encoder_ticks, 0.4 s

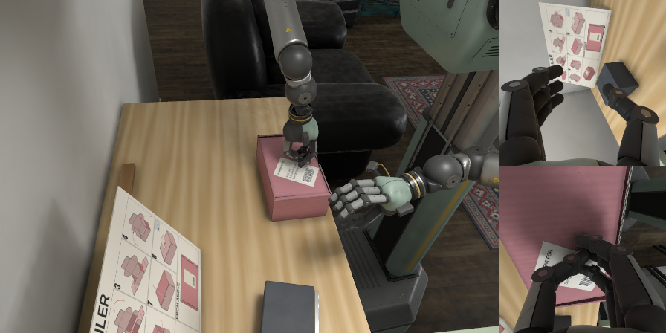R joints 78 11 -113 102 -67 -10 1, 359 -14 106, -12 1 -99, -99 3 12, 0, tips 0 0 140, 23 -1 143, 0 10 147, -23 -4 143. L joints -35 47 -46 131 64 -11 10, 365 269 207, 95 10 -30, -30 4 -95, 54, tips 0 37 145, 23 -35 147, 0 -35 147, -23 -35 147. Torso joints 874. Base. Camera 682 701 852, -17 -68 -72, -98 21 3
2936,2177,762,3204,1287,1938,2058,0,0,0,140,23,-1,143,0,10,147,-23,-4,143,1647,2580,1522,3536,2776,1927,2165,54,0,37,145,23,-35,147,0,-35,147,-23,-35,147,874,0,0,2048

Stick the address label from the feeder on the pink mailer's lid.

2971,2190,778,3278,1257,1901,2118,4,0,-17,143,23,18,146,0,18,147,-23,16,146,1645,2580,1522,3537,2778,1929,2163,55,0,37,145,23,-35,147,0,-35,147,-23,-35,147,874,0,0,2048
